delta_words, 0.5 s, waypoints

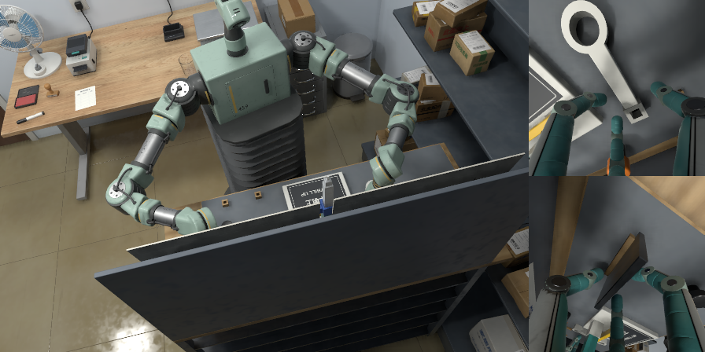R -226 1195 524, 27 96 -3, -20 9 98, 43, tips 0 -30 146, 26 15 146, -26 15 147. L 217 1220 684, 0 100 0, 100 0 9, 57, tips 0 60 147, 22 -12 147, -22 -12 147. Base. Camera 2137, -10 82 57, 99 12 0

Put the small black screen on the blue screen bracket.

R right 0 close 14t500509500i494496500m506496500 L up 1 close 1t500500500i500500500m500500500 B500500500
